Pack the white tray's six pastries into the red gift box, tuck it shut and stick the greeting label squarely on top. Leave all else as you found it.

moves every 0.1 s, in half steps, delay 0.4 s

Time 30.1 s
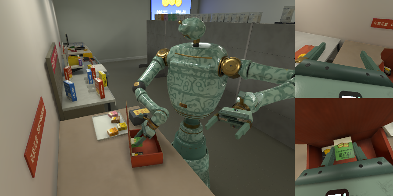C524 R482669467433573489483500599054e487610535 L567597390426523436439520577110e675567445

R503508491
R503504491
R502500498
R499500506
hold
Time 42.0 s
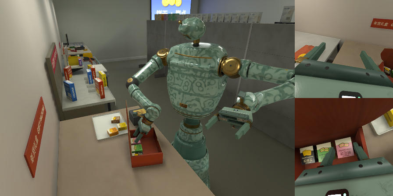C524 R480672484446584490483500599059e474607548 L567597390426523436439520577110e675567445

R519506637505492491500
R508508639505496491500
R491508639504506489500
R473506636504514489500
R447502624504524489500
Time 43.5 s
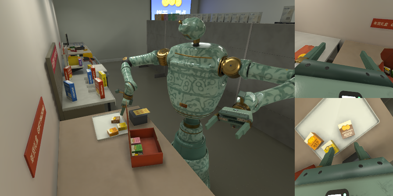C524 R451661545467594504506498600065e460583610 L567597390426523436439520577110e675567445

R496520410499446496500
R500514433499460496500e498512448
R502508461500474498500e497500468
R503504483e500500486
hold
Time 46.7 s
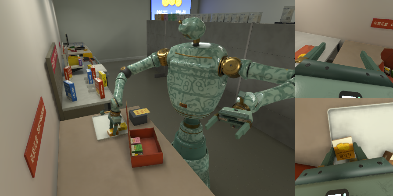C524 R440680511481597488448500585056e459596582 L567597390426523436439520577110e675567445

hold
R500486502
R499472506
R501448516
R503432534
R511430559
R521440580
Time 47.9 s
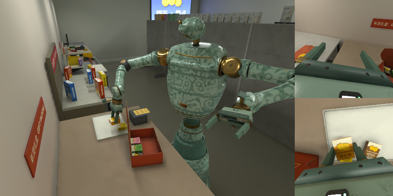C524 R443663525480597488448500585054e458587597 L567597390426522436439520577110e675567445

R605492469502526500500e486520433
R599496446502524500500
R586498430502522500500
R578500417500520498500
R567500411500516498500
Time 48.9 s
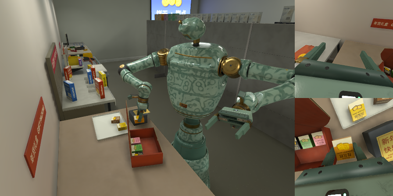C524 R486657512478597496481500598054e458590576 L567597390426523436439520577110e675567445

R527502388
R525502391
R525502391
R524502397
R524502405
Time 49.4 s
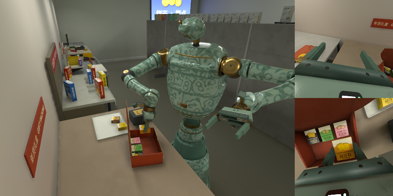C524 R495658484478597497483499599054e467593548 L567597390426523436439520577110e675567445

R515502431
R508502458
R501500482
hold
hold
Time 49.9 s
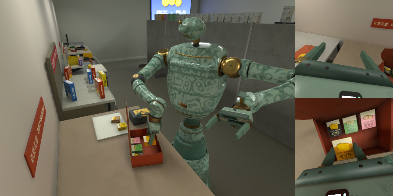C524 R502659458478598498483499599054e485594526 L567597390426523436439520577110e675567445

R498500500498500500500
hold
hold
hold
R500508500
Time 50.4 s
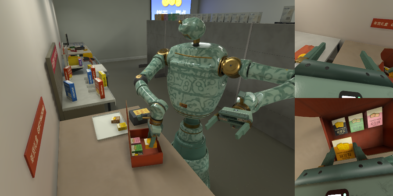C524 R503659454478597497483500599054e490594522 L567597390426523436439520577110e675567445

R502522500
R502542502
R502556502
R500560500
R500558498
R501550496
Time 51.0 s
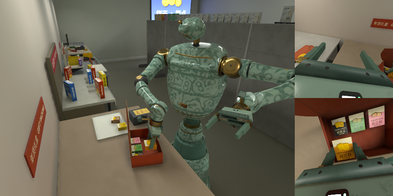C524 R503662454478597496483500599054e491595523 L567597390426523436439520577110e675567445

R501538494
R503526493
R502516498498500500504
R502508500
hold
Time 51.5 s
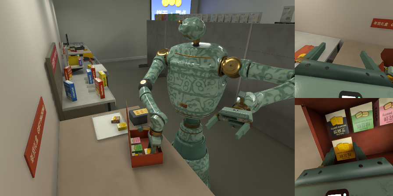C524 R503677453478598497483500599054e497602522 L567597390426523436439520577110e675567445

hold
hold
R498488500
R499474504
R499456516
R497442533
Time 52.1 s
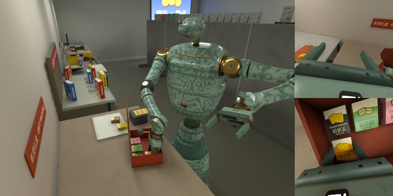C524 R503680452478597496483500599058e500604521 L567597390426523436439520577110e675567445

R491438556502498500500
R486442579502494500500e413472554
R484456594502486500500
R483468600502478502500
R481480600500470502500
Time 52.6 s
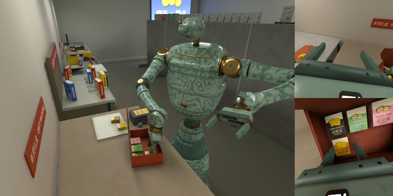C524 R503670457478597495483501599058e493601524 L567597390426522436439520577110e675567445

R481486598500464502500
R477492601500462502500
R473496599500462502500
R467500598501464504500
R461502599501468504500
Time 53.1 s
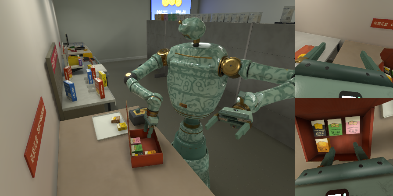C524 R498661481478597490465501594058e472596542 L567597390426522436439520577110e675567445

R450500595499476504500
R441500590499484504505
R430506580499498504500
R419514567499512504505
R413522554499526504500
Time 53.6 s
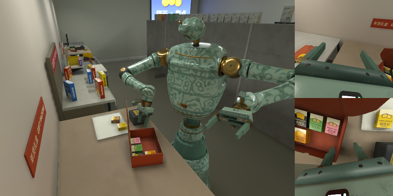C524 R490660506479596482438501578058e460595570 L567597390426522436440520577110e675567445

R411526542497532505506
R416528533497536505500
R425526528499534504500
R446520519499526504500
R467512511498516502500
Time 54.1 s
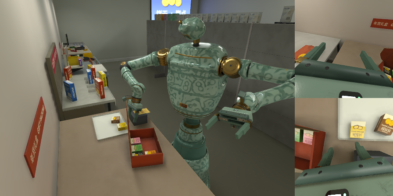C524 R470663524474595482444500583074e458590596 L567597390426522436439520577110e675567445

R485504504
R496500503500502500500
hold
hold
hold
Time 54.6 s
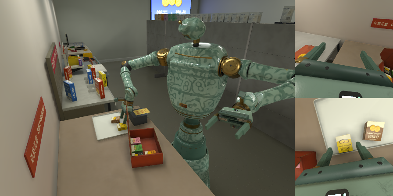C524 R455669529468594487464500593074e459589601 L567597390426523436439520577110e675567445

hold
R500506498
R497516496500500500497
R497528496500502500500
R495536497500502500497
R493538497
R493534497500500500497
R496524499
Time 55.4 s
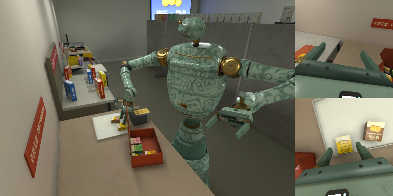C524 R455670529468594488464500593071e459590600 L567597390426523436439520577110e675567445

R498514498
R500506500
hold
hold
R500500500500500500497
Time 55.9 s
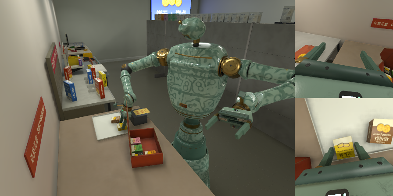C524 R453679528468594488465500594065e460594597 L567597390426523436439520577110e675567445

R500500500500500500496
hold
R500498502500500500497
hold
R500500500500500500497
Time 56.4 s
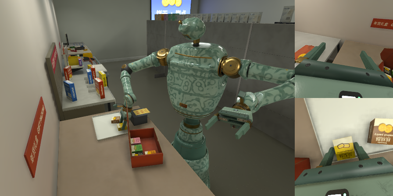C524 R453680528468594488465500594061e460595597 L567597390426523436439520577110e675567445

hold
R500500500500500500497
hold
hold
hold
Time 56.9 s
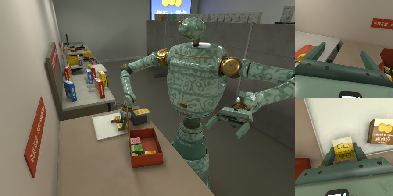C524 R453680528468594488465500594055e460595597 L567597390426523436439520577110e675567445

hold
R500486502
R501470504
R499444508
R502424512
R517416516500502500500
R539424514500506500500
R569446513500510500500
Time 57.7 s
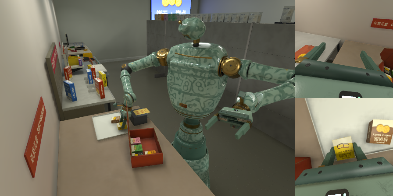C524 R453677528468594488465500594054e460593598 L567597390426523436439520577110e675567445

R594468506500512500500
R603484484502514500500e490520437
R599492458502516500500
R585496432502514500500
R570498414500512500500
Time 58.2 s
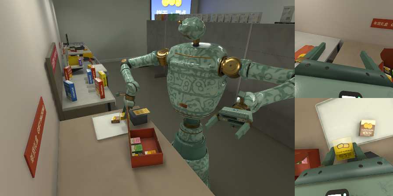C524 R461659532468594489469500595054e459586604 L567597390426522436439520577110e675567445

R558500402500508500500
R549500399500506500500
R542502394
R538502391
R534502391
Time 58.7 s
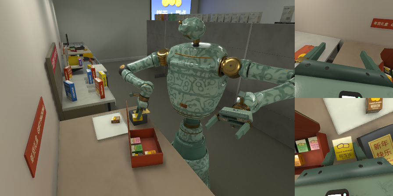C524 R483657519466594493480500598054e458593579 L567597390426523436439520577110e675567445

R532502392498500498500
R530504396
R528504405
R519502430
R512500458
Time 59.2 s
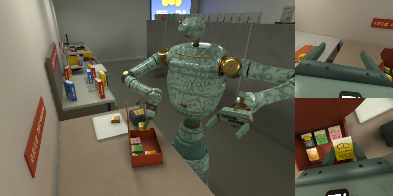C524 R494658492466594495483499599054e467596549 L567597390426523436439520577110e675567445

R503500481
hold
hold
hold
hold
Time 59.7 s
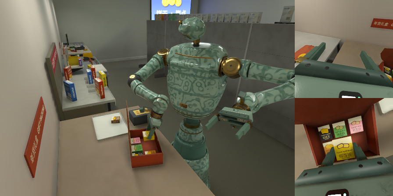C524 R500659471467594495483499599054e479597533 L567597390426523436439520577110e675567445

R500508502
R500520500
R500538500
R498550500
R498558502
R500558502
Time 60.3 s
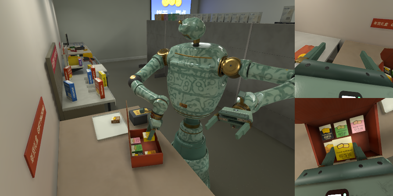C524 R500660470467594494483500599054e480598533 L567597390426523436439520577110e675567445

R500550500
R500540500
R501530496
R501520494
R501508492
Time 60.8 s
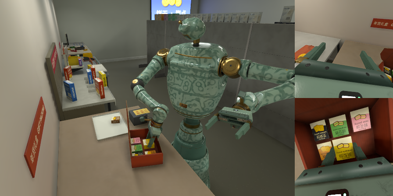C524 R500674470467594495484500599054e484605534 L567597390426523436439520577110e675567445

R501502492
R502500498
R501500504
R499500506
R499498504500500502505
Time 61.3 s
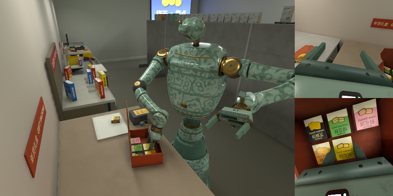C524 R500680468467594495483500599054e487608533 L567597390426523436439520577110e675567445

hold
hold
hold
R500500500
hold
